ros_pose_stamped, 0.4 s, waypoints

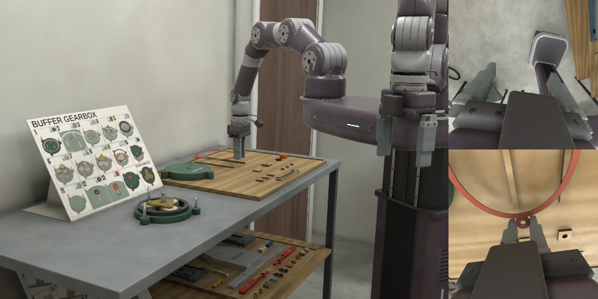R 94 -655 60, -1 0 -100, -78 -62 1, 24. L 246 339 275, 0 0 -100, 0 -100 0, 94. Base. Camera 973 1089 483, -42 -89 -20, -91 42 1
right_pose: {position: {x: 0.0935, y: -0.6547, z: 0.0597}, orientation: {x: 0.900, y: -0.436, z: -0.002, w: 0.002}}
right_gripper: {position: 0.0245}
left_pose: {position: {x: 0.2464, y: 0.3392, z: 0.2745}, orientation: {x: -1.000, y: 0.000, z: 0.000, w: 0.001}}
left_gripper: {position: 0.0940}
base: {forward: 0.0000, left: 0.0000, turn_left: 0.000}

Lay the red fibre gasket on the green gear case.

right_pose: {position: {x: 0.1859, y: -0.5423, z: 0.0736}, orientation: {x: 0.929, y: -0.369, z: 0.001, w: -0.003}}
right_gripper: {position: 0.0000}
left_pose: {position: {x: 0.2471, y: 0.3394, z: 0.2743}, orientation: {x: -1.000, y: 0.000, z: 0.000, w: 0.001}}
